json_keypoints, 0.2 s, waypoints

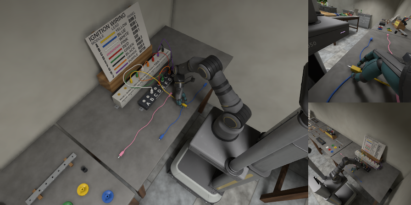R 333 -38 877, -57 -3 -82, -2 100 -2, 16, tips 13 20 104, 13 59 105, 5 37 62. Base. Camera 136 560 1873, 31 -43 -85, -81 -59 1
{"arm": {"points": [401.6, -35.0, 975.4, 333.6, -56.1, 877.2, 333.1, -20.5, 876.4], "thumb": [12.6, 19.7, 104.2], "index": [12.6, 59.1, 105.0], "middle": [5.5, 36.8, 61.9]}, "base": [0.0, 0.0, 0.000]}

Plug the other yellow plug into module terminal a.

{"arm": {"points": [401.3, -35.3, 974.9, 333.2, -53.6, 876.6, 332.8, -23.6, 875.9], "thumb": [12.6, 23.7, 104.2], "index": [12.6, 55.1, 105.0], "middle": [5.4, 36.8, 62.6]}, "base": [-0.1, -0.1, 0.000]}
